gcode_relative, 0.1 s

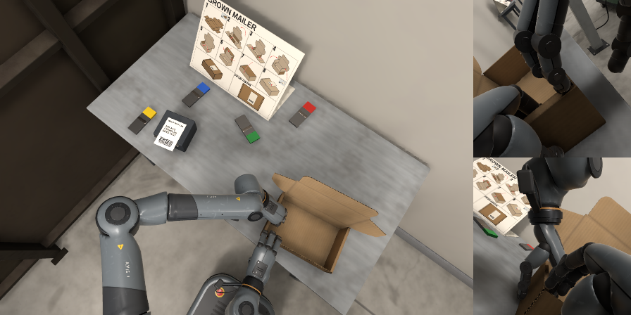R 426 89 877, 54 4 -84, 84 2 54, 50, tips 17 13 123, 26 78 124, 6 81 124, -16 81 121. L 515 105 825, 2 0 -100, -1 100 0, 3, tips 17 -41 121, 25 -60 124, 6 -61 124, -14 -61 120. Base. Camera 360 163 1827, 28 14 -95, 49 -87 1

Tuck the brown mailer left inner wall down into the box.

T1 G91 G1 X0.0 Y0.3 Z-2.3 A0.0 B0.0 C0.0 S48.4
T2 G91 G1 X0.0 Y-0.1 Z-0.6 A0.0 B0.0 C0.0 S0.5
